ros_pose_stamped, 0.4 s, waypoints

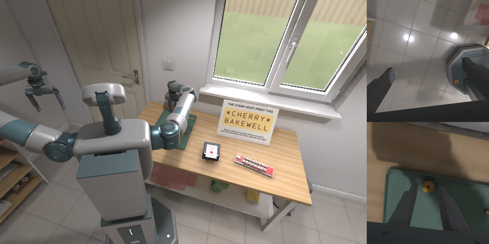R 779 -352 44, 0 0 -100, -41 -91 0, 38. L 475 441 376, 0 0 -100, 0 -100 0, 128. Base. Camera -543 -174 1112, 72 -16 -67, -18 -98 4
right_pose: {position: {x: 0.7793, y: -0.3522, z: 0.0439}, orientation: {x: -0.977, y: 0.211, z: 0.000, w: 0.001}}
right_gripper: {position: 0.0382}
left_pose: {position: {x: 0.4746, y: 0.4405, z: 0.3761}, orientation: {x: 1.000, y: 0.000, z: -0.001, w: 0.001}}
left_gripper: {position: 0.1280}
base: {forward: 0.0000, left: 0.0000, turn_left: 0.000}

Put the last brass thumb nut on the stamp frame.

right_pose: {position: {x: 0.7799, y: -0.3517, z: 0.0189}, orientation: {x: -0.978, y: 0.211, z: -0.001, w: 0.001}}
left_pose: {position: {x: 0.4749, y: 0.4405, z: 0.3760}, orientation: {x: 1.000, y: 0.000, z: 0.000, w: 0.000}}
